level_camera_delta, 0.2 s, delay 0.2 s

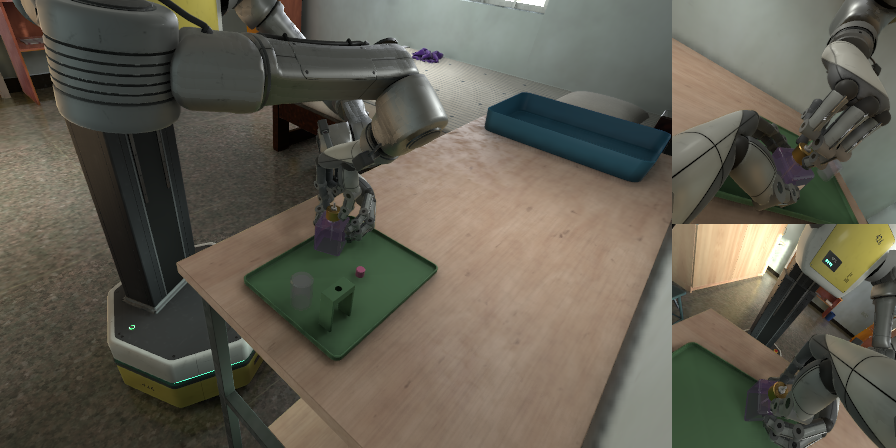R 27 385 570, -1 100 2, -71 -2 71, 13, tips 15 30 135, 16 70 136, 7 47 80, -11 43 71. L 34 428 577, -42 37 -82, -89 0 46, 47, tips 13 -17 134, 26 -80 136, 6 -79 135, -11 -78 132. Camera 478, 5 59 80, 100 -8 0

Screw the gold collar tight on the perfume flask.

R500501499499579500487t502520493i503483494m500500496r500500495 L500500500500500500485t500464491i498520495m500510497r500506498
